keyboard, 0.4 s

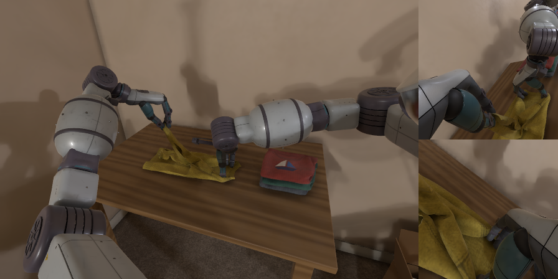R 40 530 721, -1 100 0, 27 1 96, 69, tips 22 13 152, 30 108 153, 6 98 154. L -187 328 745, 24 96 15, -82 28 -50, 0, tips 22 -50 154, 30 -68 156, 6 -63 155. Base. Camera 551, -3 48 88, 100 5 0

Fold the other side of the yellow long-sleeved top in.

R> a2 f1 s6 x20 thumb 1 26 0 index 0 -19 2 middle 0 -12 -1
